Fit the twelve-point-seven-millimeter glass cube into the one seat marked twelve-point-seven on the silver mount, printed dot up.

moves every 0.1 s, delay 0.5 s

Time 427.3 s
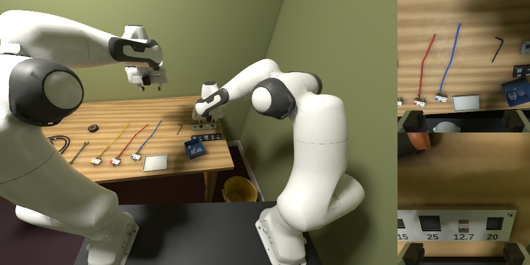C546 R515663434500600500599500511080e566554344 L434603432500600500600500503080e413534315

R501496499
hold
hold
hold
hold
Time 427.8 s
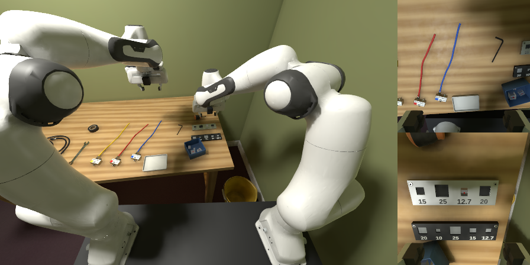C546 R515647431500600500599500511080e569546336 L434603432500600500600500503080e413534315

hold
hold
hold
hold
hold
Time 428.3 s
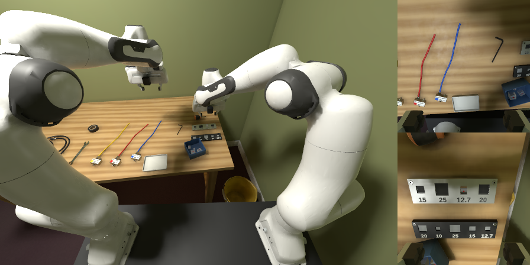C546 R515647430500600500599500511080e569546336 L434603432500600500600500503080e413534315

hold
hold
hold
hold
hold
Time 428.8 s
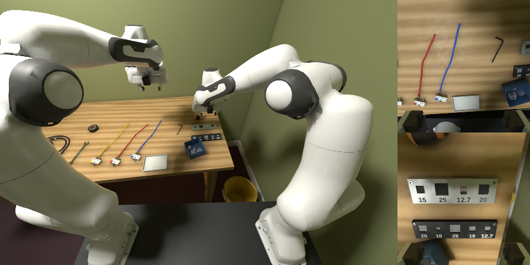C546 R515647431500600500599500511080e569546336 L434603432500600500600500503080e413534315

done
